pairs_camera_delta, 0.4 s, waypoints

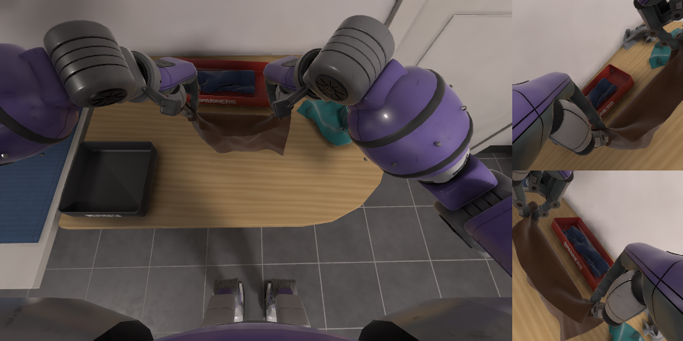R 42 -119 488, 0 40 91, -44 -82 36, 0, tips 10 41 123, 17 52 124, 7 45 63, -10 43 56. L -129 -119 488, 0 41 91, -33 86 -38, 0, tips 15 -40 124, 18 -54 124, 7 -45 63, -10 -43 56. Base. Head 0 66. Camera 640, 0 -41 -91

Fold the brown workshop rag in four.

R: position x=+0 y=+1 z=+1 rotation rx=+0.1 ry=+0.4 rz=+0.6 thumb thumb_x=+6 thumb_y=+13 thumb_z=-5 index index_x=+2 index_y=-11 index_z=-5 middle middle_x=+0 middle_y=+0 middle_z=+1 ring ring_x=+0 ring_y=+0 ring_z=+0 | L: position x=+0 y=+2 z=+1 rotation rx=-0.1 ry=-0.4 rz=-1.1 thumb thumb_x=+2 thumb_y=-15 thumb_z=-6 index index_x=+1 index_y=+14 index_z=-6 middle middle_x=+0 middle_y=+0 middle_z=+0 ring ring_x=+0 ring_y=+0 ring_z=+1 | base forward=+0 left=+0 turn_left=+0.0 | head pan=+0.0 tilt=-0.1
